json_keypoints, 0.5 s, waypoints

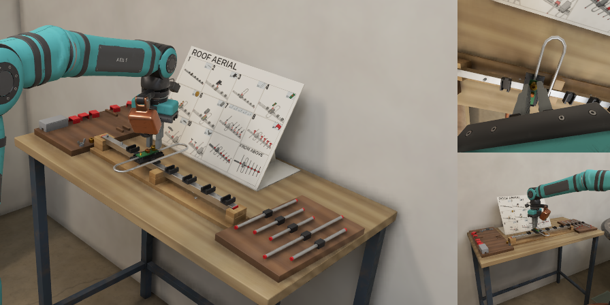R 442 512 88, 0 0 -100, 90 -44 0, 15. Camera 337 -895 731, 19 89 -42, 98 -18 8
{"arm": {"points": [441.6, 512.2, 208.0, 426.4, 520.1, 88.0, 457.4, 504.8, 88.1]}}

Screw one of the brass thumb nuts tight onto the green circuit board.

{"arm": {"points": [441.9, 512.9, 208.3, 419.3, 522.8, 88.3, 464.8, 503.1, 88.3]}}
